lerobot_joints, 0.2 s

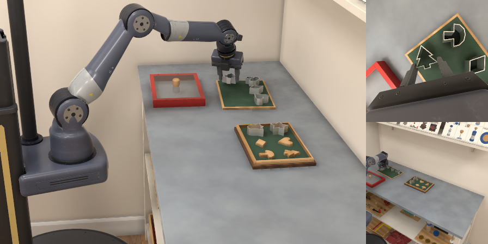R joints -2 47 51 19 67 -54, 692 96 46, 26 32 -91, 77 -63 0, 53. Torso joints 360. Base. Camera -252 -1839 856, 33 84 -42, 93 -36 1
{"j1.pos": -2.5, "j2.pos": 46.7, "j3.pos": 51.2, "j4.pos": 19.5, "j5.pos": 66.7, "j6.pos": -53.7, "grip.pos": 48, "t1.pos": 359.6, "forward.pos": 0.0, "left.pos": 0.0, "turn_left.pos": 0.0}

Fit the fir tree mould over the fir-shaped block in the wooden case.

{"j1.pos": 0.0, "j2.pos": 44.3, "j3.pos": 49.4, "j4.pos": 18.9, "j5.pos": 70.7, "j6.pos": -52.0, "grip.pos": 39, "t1.pos": 359.6, "forward.pos": 0.1, "left.pos": 0.1, "turn_left.pos": 0.0}
